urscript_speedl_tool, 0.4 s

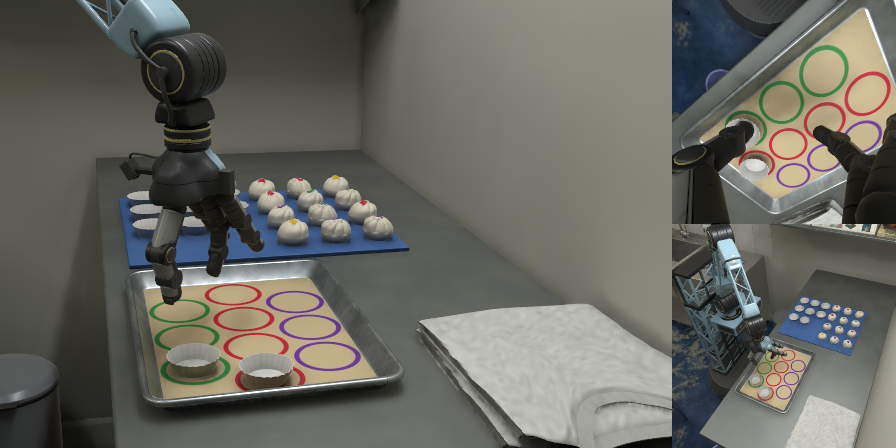R -180 425 1109, 2 100 2, 41 -3 91, 78, tips 0 -52 176, 30 124 157, 0 49 178, -30 121 161. Base. Camera 523, 1 30 95, 100 -3 0

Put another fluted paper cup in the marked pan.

speedl(in_tool([0.128, 0.201, 0.006, 0.00, 0.00, -0.04]), a=5)
rq_move(123)
set_thumb([0.000, 0.000, 0.000])
set_index([0.000, 0.000, 0.000])
set_middle([0.000, 0.000, 0.000])
set_ring([0.000, 0.001, 0.000])
set_base([0.000, 0.000, 0.000])
